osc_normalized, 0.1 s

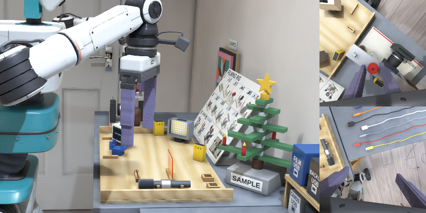R 330 -389 252, 0 0 -100, -42 -91 0, 128. L 419 479 171, 0 0 -100, -70 72 0, 37. Base. Camera 219 -1315 535, 16 96 -24, 99 -15 5

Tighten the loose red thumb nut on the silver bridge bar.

[0.000, 0.000, 0.000, 0.000, 0.000, 0.000, -1.00, 0.000, 0.000, 0.000, 0.000, -0.001, 0.321, 0.42, 0.000, 0.000, 0.000]
